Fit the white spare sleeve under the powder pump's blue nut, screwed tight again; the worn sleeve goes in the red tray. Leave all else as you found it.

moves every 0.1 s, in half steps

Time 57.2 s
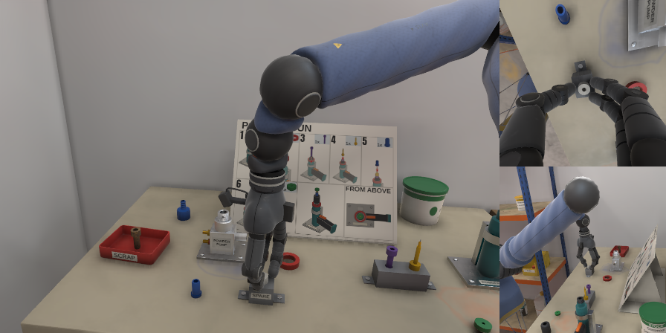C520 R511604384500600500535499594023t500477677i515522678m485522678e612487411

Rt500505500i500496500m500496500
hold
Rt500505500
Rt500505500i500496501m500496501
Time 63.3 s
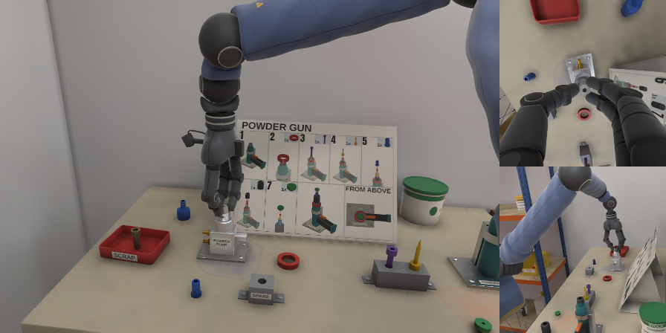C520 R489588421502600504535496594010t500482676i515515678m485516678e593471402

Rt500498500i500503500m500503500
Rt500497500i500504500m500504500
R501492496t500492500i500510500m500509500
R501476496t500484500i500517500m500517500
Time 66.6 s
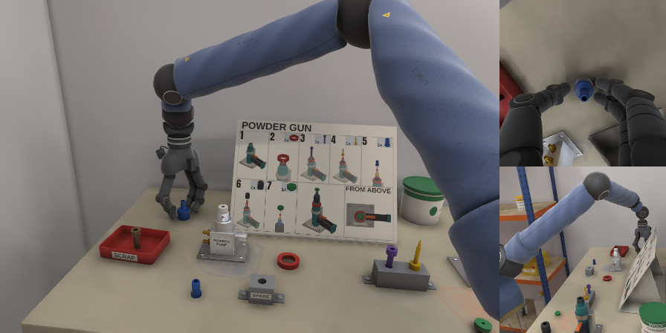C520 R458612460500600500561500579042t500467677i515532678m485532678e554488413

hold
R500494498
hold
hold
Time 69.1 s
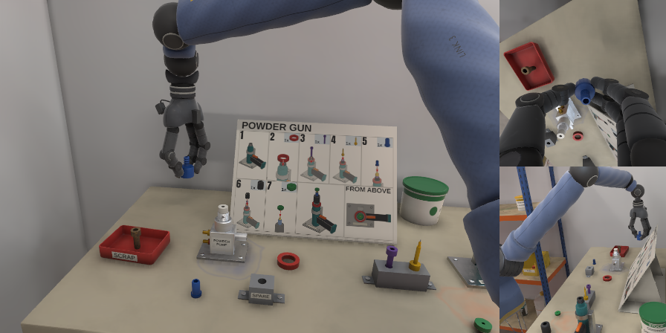C520 R464578453500600501554500584024t500477676i515523678m485525678e564471402

R564486421498488500500
R567496419498488500500e583500504
R567500417498490498500e578504505
R568500415498490498500
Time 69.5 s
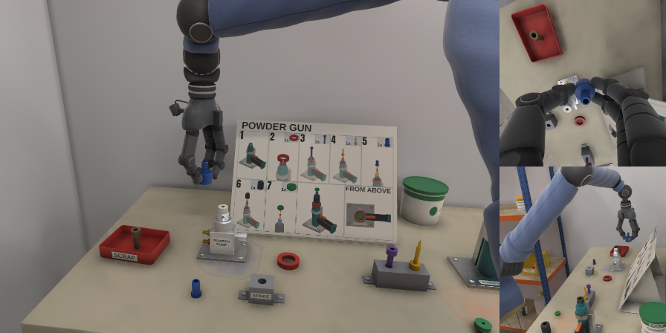C520 R478576437499600501547500588024t500477676i515523678m485525678e583468401

R562498421498492498500
R557498430498494498500
R544500443
R532500459
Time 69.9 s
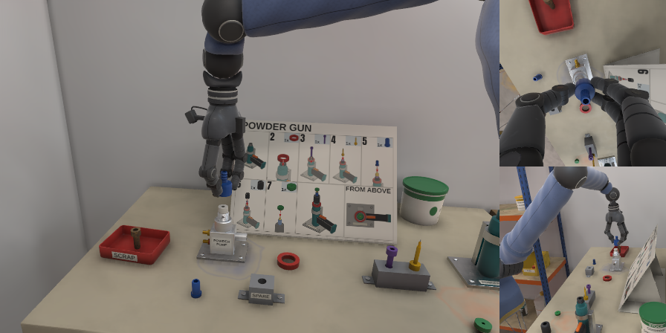C520 R489576422500600501542499591024t500477676i515523678m485525678e597468399

R519498475498500500500
R509498487
hold
hold
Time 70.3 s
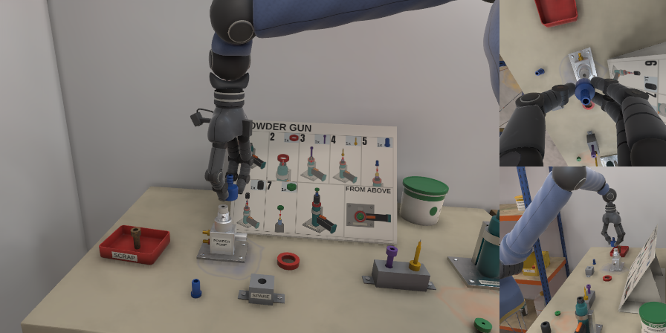C520 R492577419500600500542500591024t500477676i515523678m485525678e600469399

hold
hold
R494502501
R487508504
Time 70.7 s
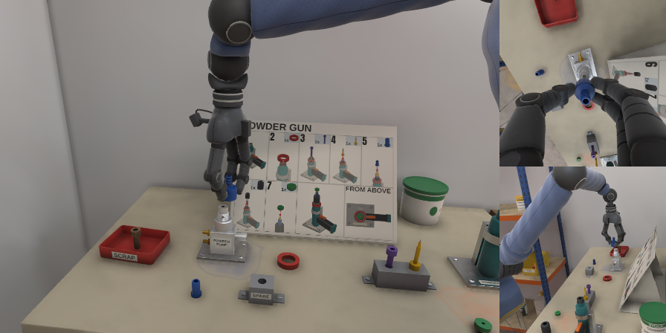C520 R491577420500600500542500591024t500477676i515523678m485525678e599469399

R483512505
R485512503
R492510500
R498510500
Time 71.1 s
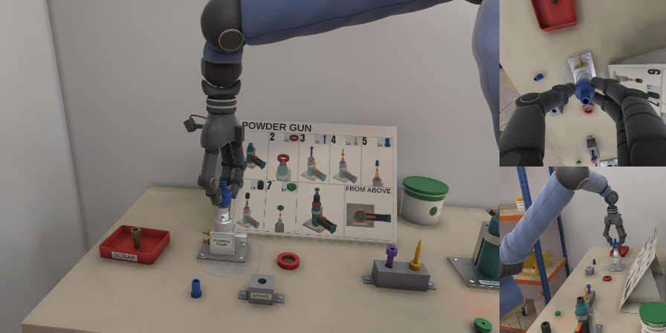C520 R488581421500600500542500591024t500477676i515523678m485525678e596469401

R500514498
R501516496e500518518
R501514496
R500512498
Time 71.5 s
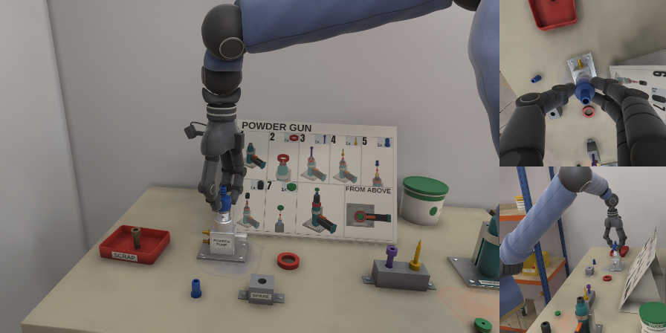C520 R488584421500600500542500591024t500477676i515523678m485525678e595472403

R501510496
R503510496
R503508496
R500506498
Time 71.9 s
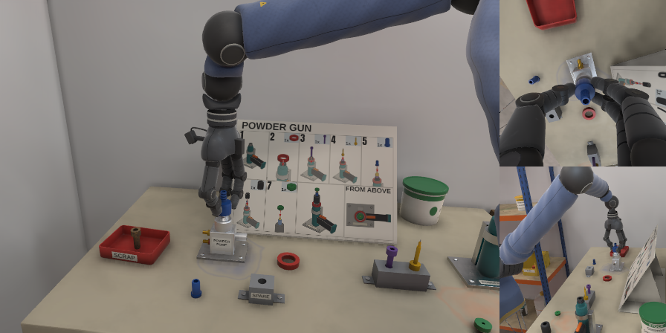C520 R489587421500600500542500591024t500477676i515523678m485525678e595473404

R500502498
hold
hold
hold
R500498498500540502500
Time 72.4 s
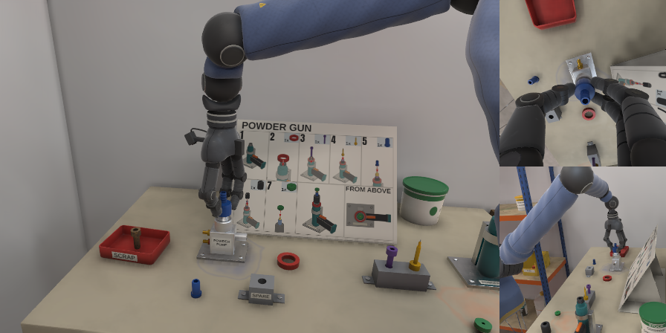C520 R489587421500600500542500591024t500477676i515522677m485525678e595473404

R498498498500580502500
R498498500500596502500
R498498500500596502500e502530523
R500498498498596502500
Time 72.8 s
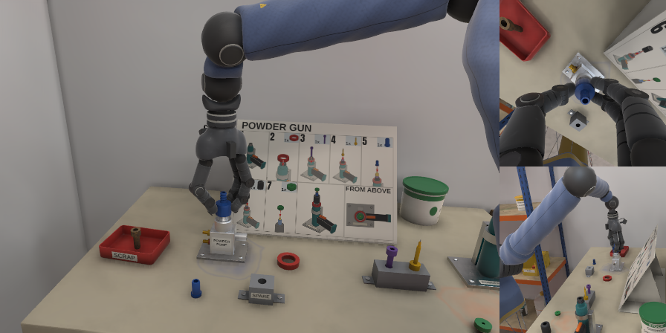C520 R488587421500600501588500547024t500477676i515523677m485525678e595477407

R500498498498598502500
R500498498500596500500
R500498498500594500500
R500498498500596502500e506530522
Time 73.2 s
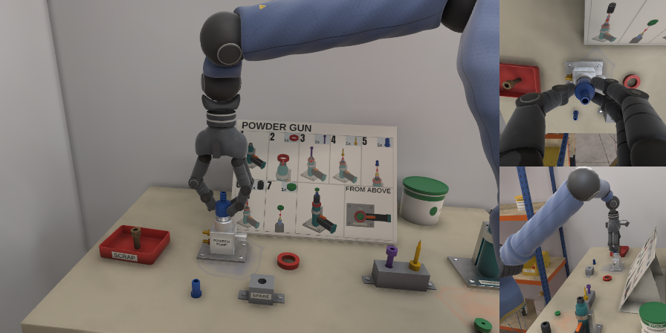C520 R488587422501600500597499477024t500477676i515523677m485525678e595480410

R500498498500596502500
R503498496500598502500
R501498496502596502500
R501498496502592502500
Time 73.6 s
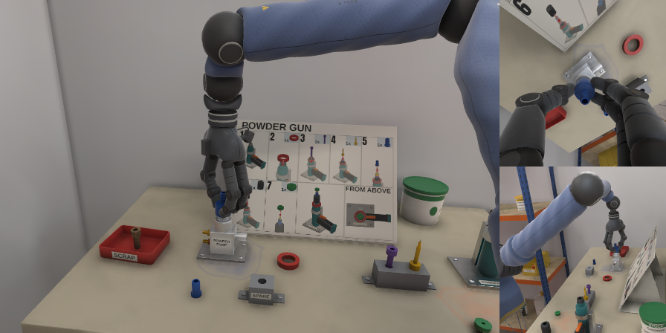C520 R489587422500600500559500419024t500477676i515522677m485525678e597484413

R501498496500590500500e499494496
R501498496500592500500
R501498494502596500500
R501498496502594502500
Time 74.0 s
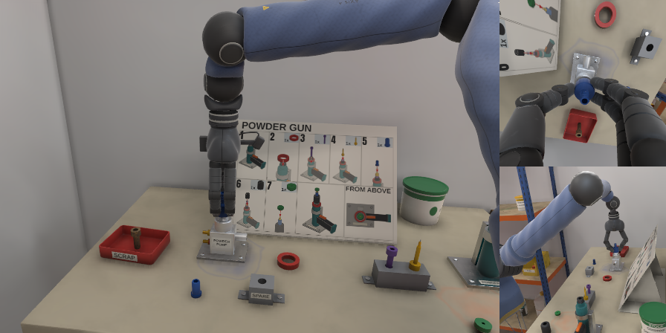C520 R489588422500600500494500400024t500477676i515522677m485524678e597484412

R501498496500590502500e502500500
R499498496500590500500e500488492
R499498494500592500500
R499498494500594500500
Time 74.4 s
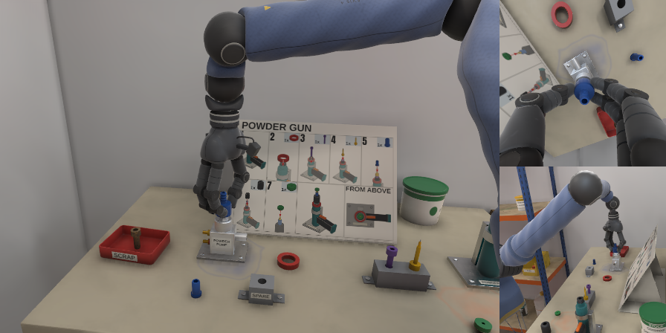C520 R490588422500600499426500433024t500476676i515522677m485524678e598484412

R499498496500594500500
R499498496502592500500e499504504
R499498496502592500500e500488492
R499498496500594502500
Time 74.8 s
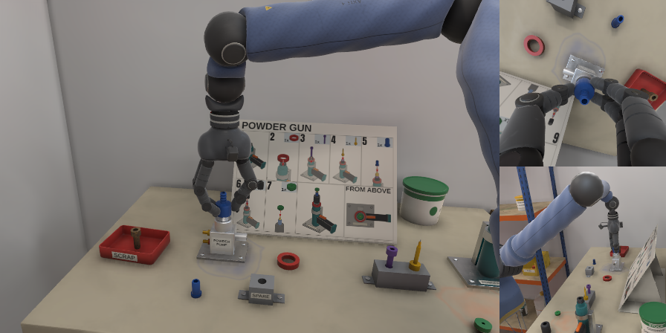C520 R490588421500600500401500486024t500476676i515522677m485524678e598483412

R497498495500594502500
R499498496500596502500
R497498495500594500500
R499498496500564500500
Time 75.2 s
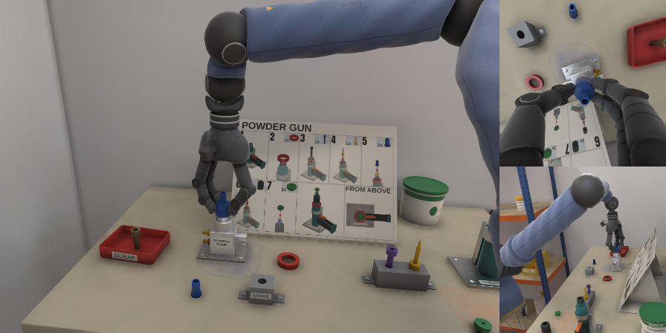C520 R490588421500600500416500554024t500476676i515522677m485524678e598485413

R499498496500526500500
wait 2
Rt500517494i500487496m500486496
Rt500503499i500498499m500497499
Rt500499500i500501500m500501500
Rt500498500i500502500m500502500
